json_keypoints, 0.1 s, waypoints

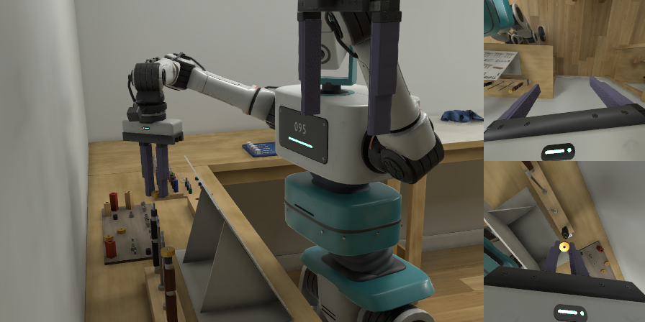R 435 -155 231, 0 0 -100, 66 -75 0, 23. L 383 485 508, 0 0 -100, 0 100 0, 128. Base. Camera 770 1033 635, -41 -87 -27, -90 43 -2
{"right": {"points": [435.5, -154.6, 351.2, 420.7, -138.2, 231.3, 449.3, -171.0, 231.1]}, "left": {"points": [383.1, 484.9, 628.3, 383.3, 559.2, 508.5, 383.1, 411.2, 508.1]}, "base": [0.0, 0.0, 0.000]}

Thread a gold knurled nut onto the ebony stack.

{"right": {"points": [438.4, -151.5, 350.2, 431.3, -143.9, 230.2, 444.5, -159.1, 230.2]}, "left": {"points": [383.8, 484.0, 628.0, 384.1, 558.3, 508.1, 383.8, 410.3, 507.8]}, "base": [0.1, 0.0, -0.001]}
